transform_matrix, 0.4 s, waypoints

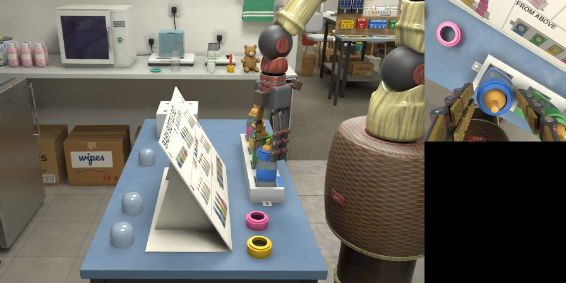R 436 -17 141, 0 0 -100, 22 -98 0, 67. Base. Camera 924 867 578, -32 -86 -39, -94 35 1
matrix: 0.975 0.221 0.004 0.436 0.221 -0.975 -0.001 -0.017 0.004 0.002 -1.000 0.141; gripper: 0.067
base: 0.000 0.000 0.000

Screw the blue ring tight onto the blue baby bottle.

matrix: 0.440 0.898 0.000 0.436 0.898 -0.440 0.002 -0.017 0.001 -0.001 -1.000 0.141
